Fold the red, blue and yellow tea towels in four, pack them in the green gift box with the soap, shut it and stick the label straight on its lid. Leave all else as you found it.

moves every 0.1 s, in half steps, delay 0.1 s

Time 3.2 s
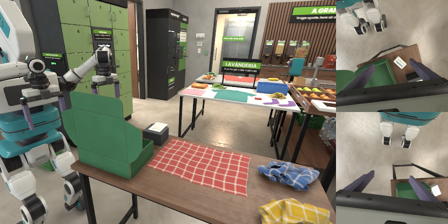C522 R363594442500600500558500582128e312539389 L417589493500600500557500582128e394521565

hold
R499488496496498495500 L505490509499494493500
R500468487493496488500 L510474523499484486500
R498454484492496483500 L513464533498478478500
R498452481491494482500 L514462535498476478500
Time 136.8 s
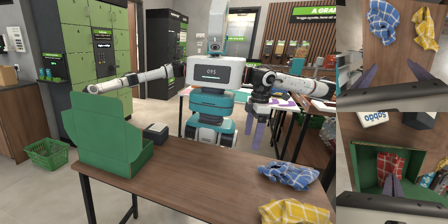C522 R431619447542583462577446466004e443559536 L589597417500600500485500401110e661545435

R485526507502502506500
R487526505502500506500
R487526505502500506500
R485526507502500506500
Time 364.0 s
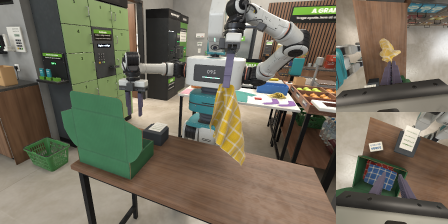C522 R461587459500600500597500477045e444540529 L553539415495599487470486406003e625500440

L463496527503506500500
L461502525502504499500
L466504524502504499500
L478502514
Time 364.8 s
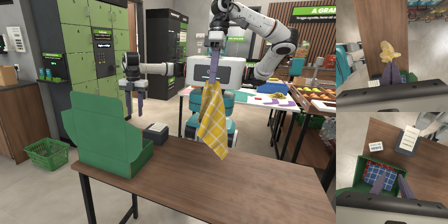C522 R461587459500600500597500477045e444540529 L543538422495599489465488407003e615498442

hold
hold
L484500512500502500500
L467502523500504500500
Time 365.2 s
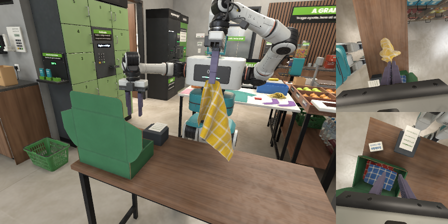C522 R461587459500600500597500477045e444540529 L543538423495599489465488407003e615498442

L461502528500506497500
L463502527e462494517
L463502527502504499500e465494517
L466502524503504500500e467496513
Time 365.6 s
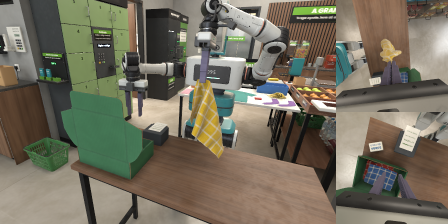C522 R461587459500600500597500477045e444540529 L533538430496599490461489408003e606498445

L478502514
L494502505500502500500
L500500500
hold
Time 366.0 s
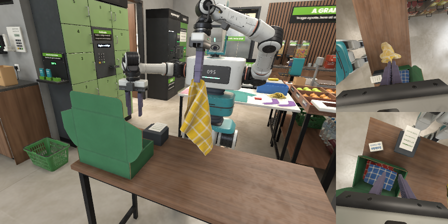C522 R461587459500600500597500477045e444540529 L530539431496599491460490409003e603497446

hold
hold
hold
hold
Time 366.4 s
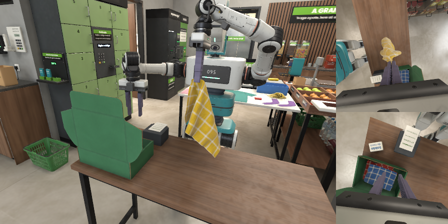C522 R461587459500600500597500477045e444540529 L530539431496599491460490409003e603497446

hold
hold
hold
hold
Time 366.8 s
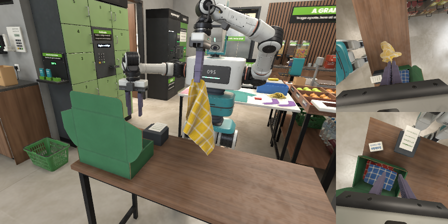C522 R461587459500600500597500477045e444540529 L530539431496599491460490409003e603497446

hold
hold
hold
hold
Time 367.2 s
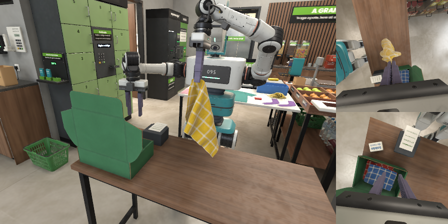C522 R461587459500600500597500477045e444540529 L530539431496599491460490409003e603497446

hold
hold
hold
hold
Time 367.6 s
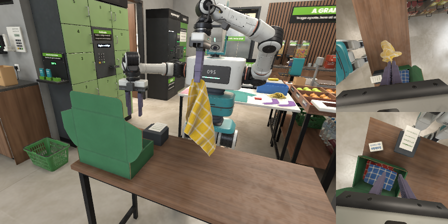C522 R461587459500600500597500477045e444540529 L530539431496599491460490409003e603497446

hold
hold
hold
hold
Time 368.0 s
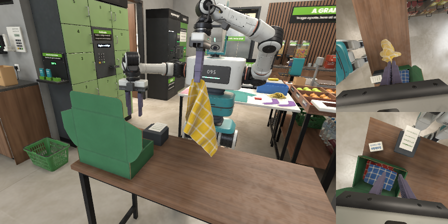C522 R461587459500600500597500477045e444540529 L530539431496599491460490409003e603497446

hold
hold
hold
hold
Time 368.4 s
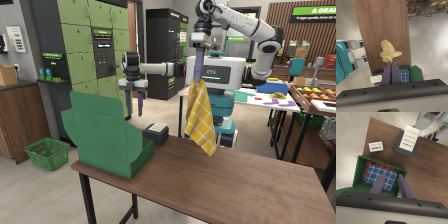C522 R461587459500600500597500477045e444540529 L530539431496599491460490409003e603497446

hold
hold
hold
hold
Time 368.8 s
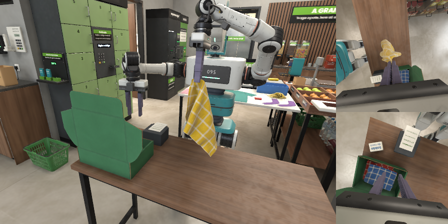C522 R461587459500600500597500477045e444540529 L530539431496599491460490409003e603497446

hold
hold
hold
hold
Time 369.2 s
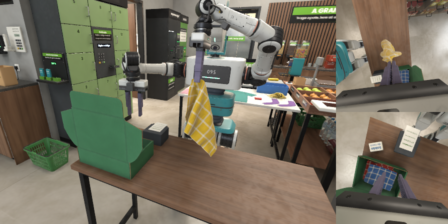C522 R461587459500600500597500477045e444540529 L530539431496599491460490409003e603497446

hold
hold
hold
hold
hold
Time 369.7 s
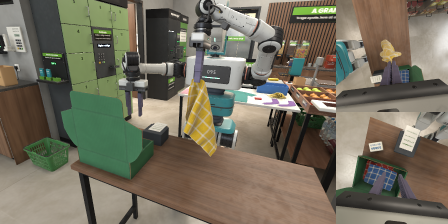C522 R461587459500600500597500477045e444540529 L530539431496599491460490409003e603497446

hold
hold
L498512501
L498526501
L497532500502498499500
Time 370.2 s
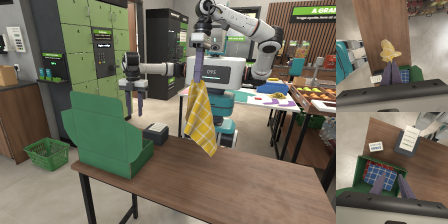C522 R461587459500600500597500477045e444540529 L530540432496599491460490409003e603498446

L496532501
L497532502
L500530500
L509528495503500500500
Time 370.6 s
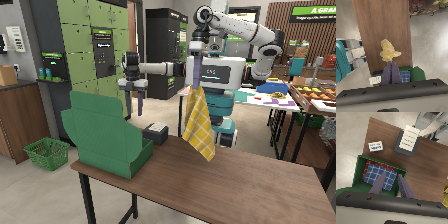C522 R461587459500600500597500477045e444540529 L530548432497600491461491409003e604502443

L521526491504500502500
L529524488
L529524488502500503500e537508486
L529524488
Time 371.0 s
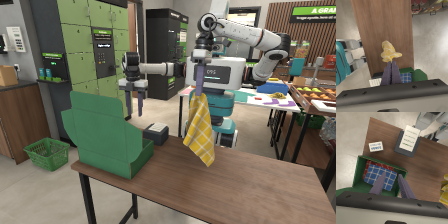C522 R461587459500600500597500477045e444540529 L534553430495600493461492408003e611504439

L529524488503500500500
L530526487504500502500
L535528486
L538528483501502502500
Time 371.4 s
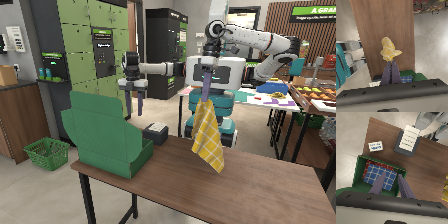C522 R461587459500600500597500477045e444540529 L541559427493600495461493408003e620508436

L538528483503500500500
L536528484503500500500
L536528484501500502500
L536528484502500503500e543514494
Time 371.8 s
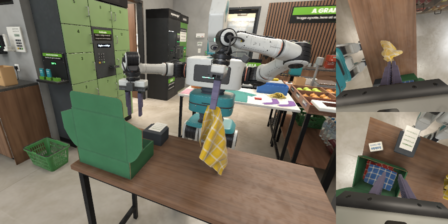C522 R461587459500600500597500477045e444540529 L549566423492600497461494408003e629513433

L539528485
L537528486503500500500
L536528484503500500500
L535528483
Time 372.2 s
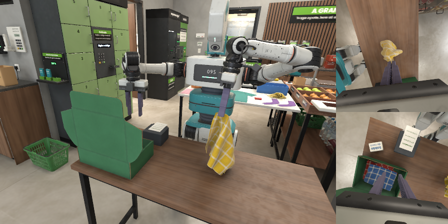C522 R461587459500600500597500477045e444540529 L557571420491600499461495408003e636515432

L536528484501500502500
L538528483504500502500
L538528483
L536530484501500502500
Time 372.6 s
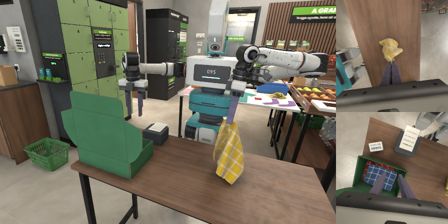C522 R461587459500600500597500477045e444540529 L565577417490599500461496408003e644520432

L533530487501500502500e536514507
L533528487501500502500
L533528484501500502500
L533530484503500500500
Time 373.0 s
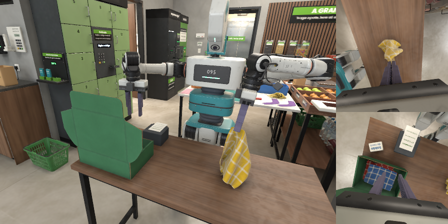C522 R461587459500600500597500477045e444540529 L572584413488599502461497408003e652524433

L533530487503500500500
L533528487501500502500
L535528486501500502500
L533528484501500502500
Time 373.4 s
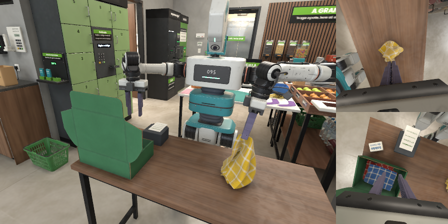C522 R461587459500600500597500477045e444540529 L580591410487599503461498408003e658529435

L533530484501500502500
L535530486501500502500
L535530486503500500500
L532530485503500500500e521508511
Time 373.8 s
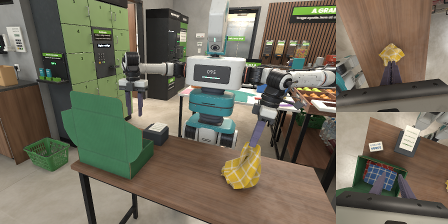C522 R461587459500600500597500477045e444540529 L588598407486599505461499408003e665534438

L532528485501500502500
L535528486501500502500
L535530486501500502500
L530528487501500502500
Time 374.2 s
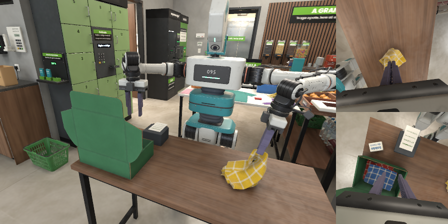C522 R461587459500600500597500477045e444540529 L596605403485599506461500408003e670536440

L526524487
L527524489
L527526489
L527526489
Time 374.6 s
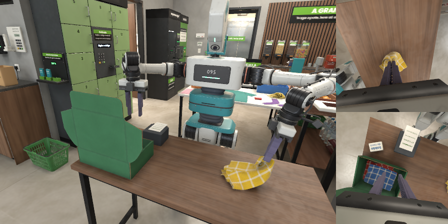C522 R461587459500600500597500477045e444540529 L601610401484598507461500408003e672538441

L524524489
L515514493
hold
hold
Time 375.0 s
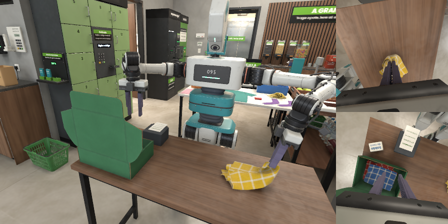C522 R461587459500600500597500477045e444540529 L606615399484598507461500408003e674540443

hold
hold
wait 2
L511512494
L523522490
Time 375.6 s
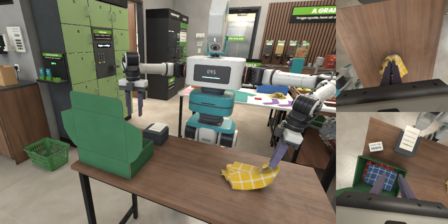C522 R461587459500600500597500477045e444540529 L606615399484598507461500408003e674540443

L527526489
L527526489
L527526489
L526526487
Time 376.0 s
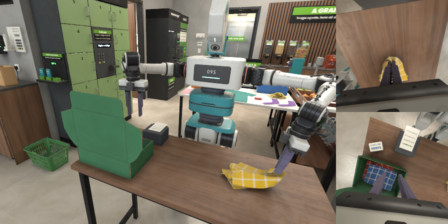C522 R461587459500600500597500477045e444540529 L613621396484598507461500408003e676542444

L527526489
L524522489
L515514493
hold
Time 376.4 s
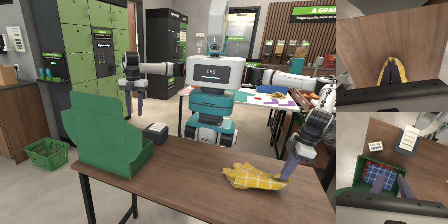C522 R461587459500600500597500477045e444540529 L618626394484598507461500408003e676544445

L500500500
hold
hold
R536504487500508500500
R570506476500516500500
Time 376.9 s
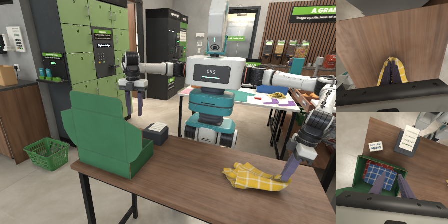C522 R461587459500600500597500477045e444540529 L618626394484598507461500408003e677544445

R585508472498518501500
R583508473500520500500
R583508473500520500500
R582508472500518500500
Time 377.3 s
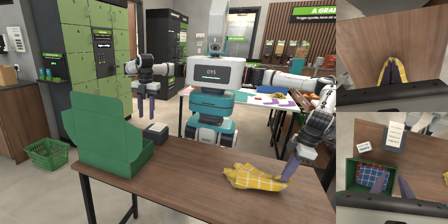C522 R480589452500600500592500462045e449541516 L618626394484599507461500408003e677544445

R582508472500518500500
R581508474499518498500
R581508474499518498500
R582508472499520498500e541494452
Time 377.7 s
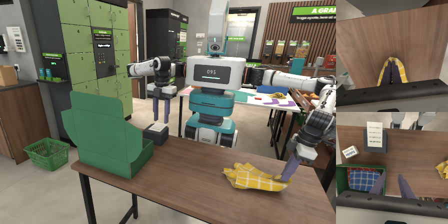C522 R498591446499600500586501449045e458541505 L618626394484599507461500408003e677544445

R582508472500520500500 Le500494497
R580508473500518500500e550500451
R569516474499518498500e543512461
R557528478499520498500e540514466
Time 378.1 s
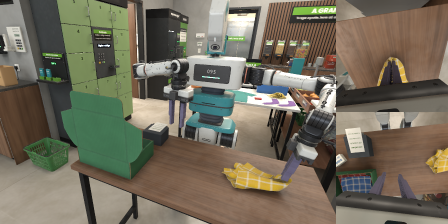C522 R516593440499600500578501437045e468541494 L618626394484599507461500408003e676543445

R553528477500522500500
R553528477499522498500
R551530478497520500500
R553528477497520500500
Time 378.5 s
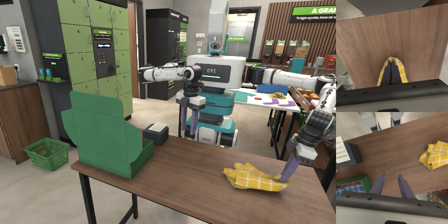C522 R528599435500600500566500425045e477543488 L618626394484599507461500408003e676542444

R553530477500520500500
R553528477500522500500
R553528477499522498500
R553530477499520498500
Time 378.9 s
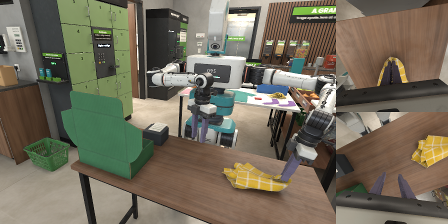C522 R540606430499600500553501415045e489547482 L618626394484599507461500408003e676542444

R553530477498520501500e552506482
R553528477498522501500 Le500504503
R553526477499522498500
R548524477499518498500
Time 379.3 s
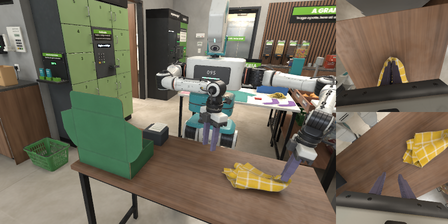C522 R551612425499600500538501408045e502548478 L618626394484599507461500408003e676543445

R529518488500510500500
hold
R500500500
hold
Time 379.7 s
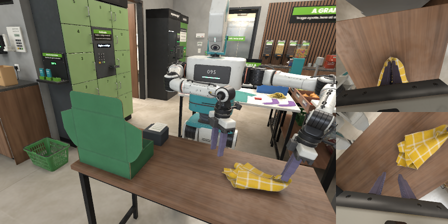C522 R557615423499600501532501405045e506549478 L618626394484599507461500408003e676543445

R502502499497502500491
R513512497488506497500
R526524497478508494483
R530528499474510493500
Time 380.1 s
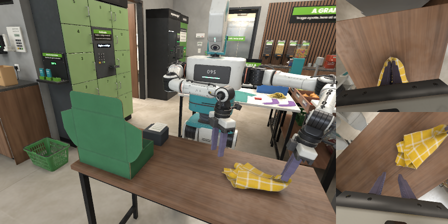C522 R558616422500600496530496405045e505550478 L618626394484598507461500408003e676543445

R532528498474510493490
R530528497474510493500
R530526497474512493491
R530526499474512493500
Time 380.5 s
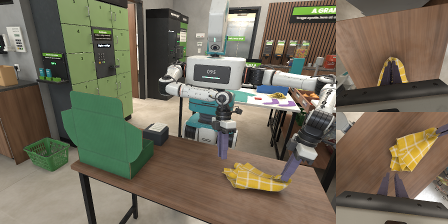C522 R565623422505596473520473406010e499556480 L618626394484598507461500408003e676543445

R529526498474510493500
R516524495479508496500
R505522493483506498497
R502524493486504498500
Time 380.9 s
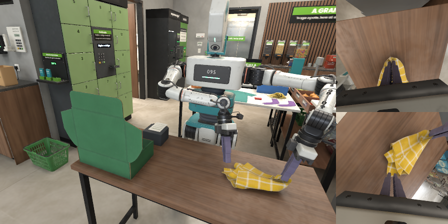C522 R570629421506590456512456411003e498561481 L618626394484598507461500408003e676543445

R499524493488504497495
R501522492488504497500e497534510
R501522494487504500500e500540513
R500512497
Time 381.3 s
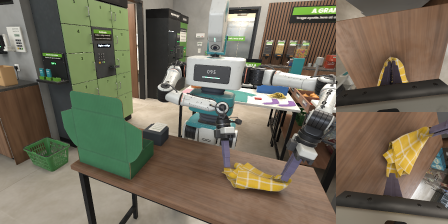C522 R571634419506585447509447416000e498568483 L618626394484599507461500408003e676543445

R500504497497500500500
hold
hold
hold
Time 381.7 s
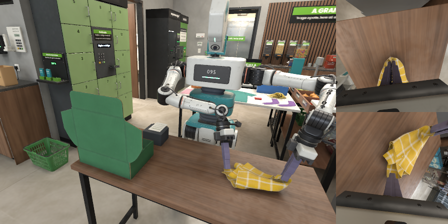C522 R571635419506583445508445417000e498569484 L618626394484599507461500408003e676543445

R498502501
R498504501e501514504
R501506502e503522508
R500506500e503522508
R500506500e502518506
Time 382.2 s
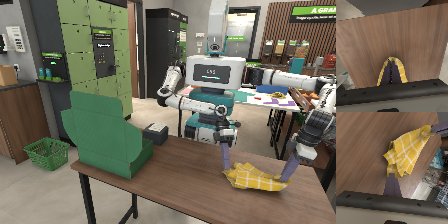C522 R571636419506584445508445417000e498571485 L618626394484599507461500408003e676543445

R500508500e502516506
R500506500e503518508
R498506501e502520509
R498506501501500502500e503518508
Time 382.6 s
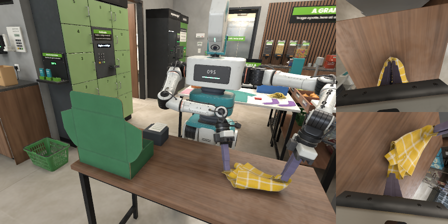C522 R570638419506583445508445417000e498576487 L618626394484598507461500408003e676543445

R500506500e506518508
R500508500e505518509
R501510502e503516508
R500500500e500498500
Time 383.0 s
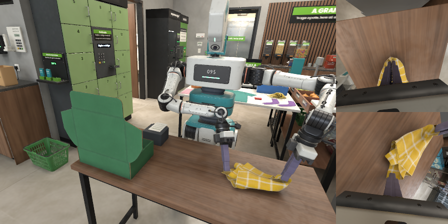C522 R571638419505583445509445417000e499580488 L618626394484599506461500408003e676543445

hold
hold
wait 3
R500502503502500499500
R500504503
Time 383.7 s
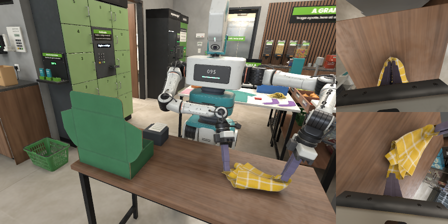C522 R571638419505584446509445417000e499579488 L618626394484599507461500408003e676543445

R498504504
R497504505e497516510
R495504509e497522512
R493504511e496520511
